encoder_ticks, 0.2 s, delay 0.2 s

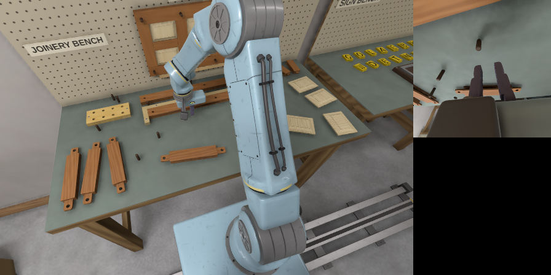R joints 4 34 16 108 -26 47 8, 543 72 65, -1 0 -100, 0 -100 0, 20. Torso joints 506. Base. Camera 10 162 634, 56 -19 -80, -31 -95 0
2088,2439,2234,3271,1752,2582,2145,20,506,0,0,2048

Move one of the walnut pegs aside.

1940,2440,2236,3271,1745,2584,2297,20,506,0,0,2048
